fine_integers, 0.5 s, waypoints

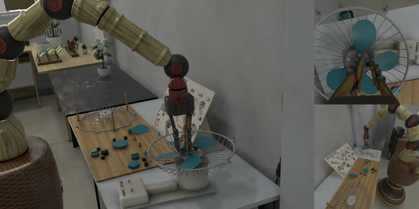R 623 -245 907, 0 -3 -100, -99 11 0, 20. Base. Camera 207 -1337 1476, 28 90 -33, 94 -32 -8
62333,-24490,90727,20744,-23281,372,1959,0,0,0

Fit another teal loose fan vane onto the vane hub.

60684,-24457,90689,20893,-23169,400,1961,19,-51,0
